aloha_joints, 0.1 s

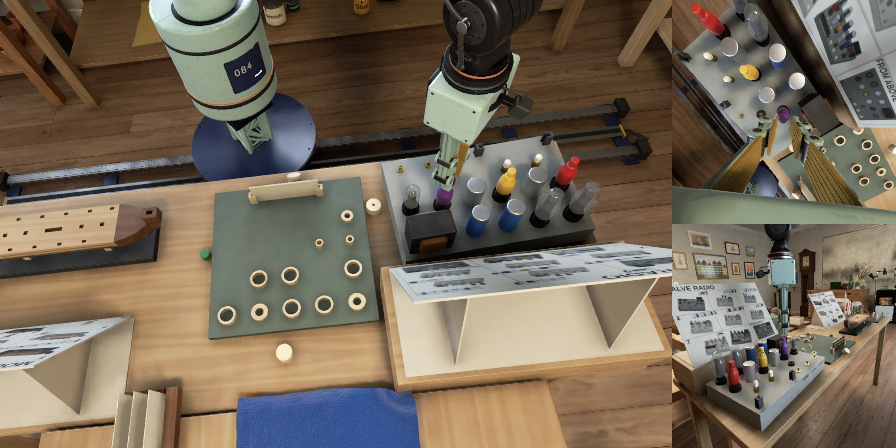R joints 1 39 89 0 52 -12, 871 -22 185, 0 0 -100, 19 -98 0, 26. Torso joints 11. Base. Camera 1109 -458 880, -39 27 -88, 68 73 -8
[0.025, 0.677, 1.556, -0.005, 0.906, -0.211, 0.15, 0.011, 0.000, 0.000, 0.000]

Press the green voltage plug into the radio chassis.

[0.055, 0.645, 1.552, -0.004, 0.942, -0.277, 0.20, 0.011, 0.000, 0.000, 0.000]
